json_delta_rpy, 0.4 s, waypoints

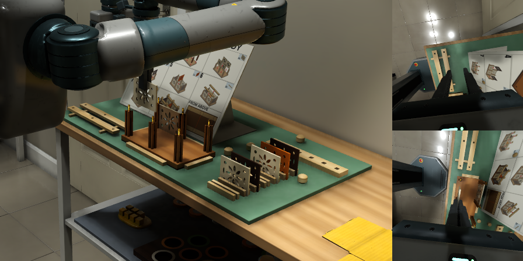R 422 -15 199, 0 -1 -100, 100 -1 0, 3. L 518 265 166, 0 0 -100, 100 -1 0, 38. Camera -596 -1293 747, 64 67 -38, 74 -67 5

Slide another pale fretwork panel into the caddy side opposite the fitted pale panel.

{"right": {"position": {"x": 0.5, "y": 18.4, "z": -7.0}, "rotation": {"roll": 0.7, "pitch": -0.3, "yaw": 0.3}, "grip": 0.00}, "left": {"position": {"x": -0.1, "y": -0.4, "z": 0.1}}}
